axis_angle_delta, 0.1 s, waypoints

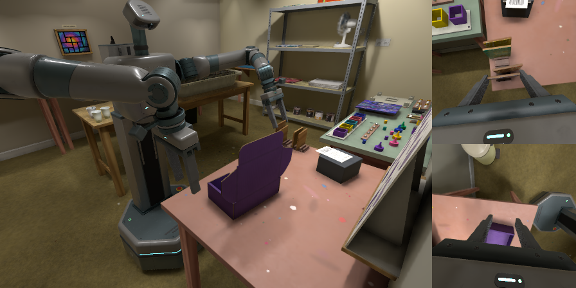R 652 -276 172, 1 13 -99, -100 10 0, 65. L 569 413 108, 42 -2 -91, -4 -100 0, 89. Base. Camera 1040 -570 524, -61 65 -45, 74 67 -3

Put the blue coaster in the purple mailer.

right position: -0.1 0.0 0.0; rotation: 0.14 -0.31 0.94 0.7
left position: -0.1 -1.5 6.2; rotation: -0.11 0.98 0.16 0.3; gripper: 7.9
base: 0.1 0.0 0.0
